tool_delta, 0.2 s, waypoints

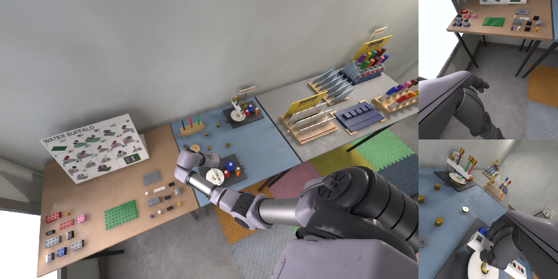R 12 855 347, 6 100 -1, 92 -5 39, 17, tips 15 31 124, 22 63 125, 5 63 125, -12 43 56, -28 40 51. L -107 804 -346, 54 84 2, 78 -49 -38, 96, tips 15 12 123, 26 -105 124, 5 -106 125, -16 -106 122, -40 -102 103. Base. Head -53 60. Camera 975, 0 87 50, 100 0 0

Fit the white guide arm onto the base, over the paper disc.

R500500504500500500486t502519494i499490497m500492497r500500500l500500500 L500500500 B500500500
